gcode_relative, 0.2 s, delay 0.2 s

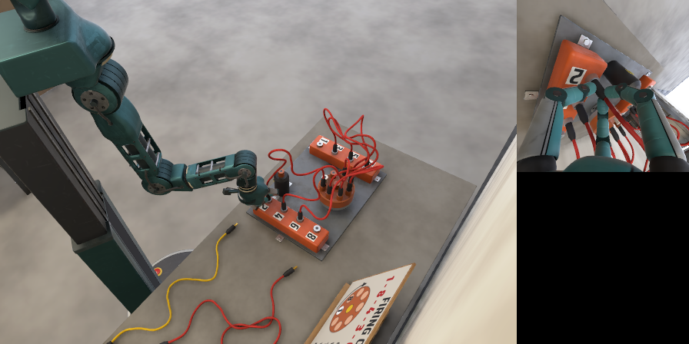R 426 -91 101, 53 26 -81, 71 38 59, 13, tips 0 -21 152, 10 6 148, -10 6 148. Base. Camera 149 -841 1180, 20 61 -77, 91 -40 -8

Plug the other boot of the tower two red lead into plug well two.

G91 G1 X-1.6 Y-0.9 Z8.7 A0.0 B0.0 C0.0 S0.0
